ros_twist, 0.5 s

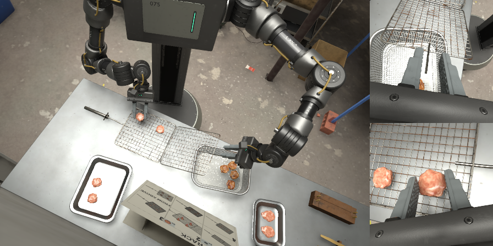R 357 -99 62, 64 3 -77, 4 -100 0, 37. L 528 266 187, -20 -64 -74, -95 31 0, 23. Base. Camera 876 32 1137, -43 6 -90, -8 99 11

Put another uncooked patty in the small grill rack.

right_twist: {linear: {x: -0.004, y: -0.002, z: -0.069}, angular: {x: 0.00, y: 0.00, z: 0.00}}
right_gripper: {position: 0.035}
left_twist: {linear: {x: 0.000, y: 0.000, z: 0.000}, angular: {x: 0.00, y: 0.00, z: 0.00}}
left_gripper: {position: 0.023}
cmd_vel: {linear: {x: 0.000, y: 0.000}, angular: {z: 0.000}}
